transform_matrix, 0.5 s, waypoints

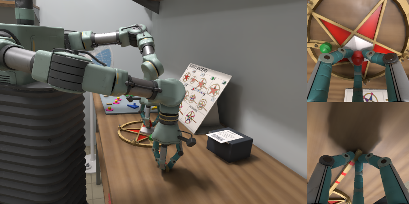R 628 -176 15, 0 0 -100, -89 -46 0, 7, tips 0 -17 146, 6 6 143, -6 6 143. L 519 82 46, 0 0 -100, -87 50 0, 21, tips 0 18 146, 17 -9 146, -15 -9 146. Base. Camera 698 -838 418, -17 94 -28, 98 19 6
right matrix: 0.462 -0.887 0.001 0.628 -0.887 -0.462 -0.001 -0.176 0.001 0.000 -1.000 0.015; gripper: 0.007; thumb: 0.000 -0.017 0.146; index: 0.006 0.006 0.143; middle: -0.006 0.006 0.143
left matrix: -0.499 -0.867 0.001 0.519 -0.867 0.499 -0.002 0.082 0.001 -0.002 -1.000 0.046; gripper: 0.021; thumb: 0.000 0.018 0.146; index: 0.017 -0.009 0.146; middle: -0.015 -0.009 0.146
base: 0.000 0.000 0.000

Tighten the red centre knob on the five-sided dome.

right matrix: 0.462 -0.887 0.001 0.628 -0.887 -0.462 -0.004 -0.175 0.004 0.001 -1.000 0.016; gripper: 0.000; thumb: 0.001 -0.003 0.139; index: 0.001 -0.005 0.138; middle: -0.001 0.000 0.139
left matrix: -0.016 -1.000 0.001 0.519 -1.000 0.016 -0.001 0.082 0.001 -0.001 -1.000 0.048; gripper: 0.030; thumb: 0.000 0.023 0.146; index: 0.021 -0.011 0.146; middle: -0.019 -0.011 0.146
base: -0.001 0.001 0.000
